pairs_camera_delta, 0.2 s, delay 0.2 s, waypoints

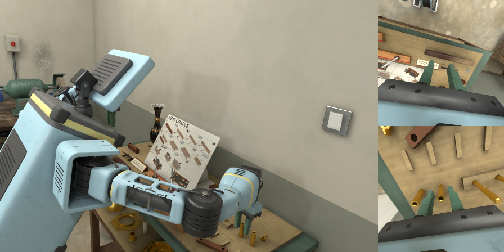R 193 370 1049, -7 95 30, -59 -28 76, 33. L -387 -13 1432, -6 95 29, -62 -27 74, 32. Base. Camera 1487, 7 -95 -30

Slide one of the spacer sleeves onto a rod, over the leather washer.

R: position x=+0 y=+0 z=+0 rotation rx=+0.7 ry=-0.4 rz=-0.2 grip=-33 | L: position x=+0 y=+0 z=+0 rotation rx=-0.4 ry=-0.2 rz=+0.0 | base forward=+0 left=+0 turn_left=+0.0
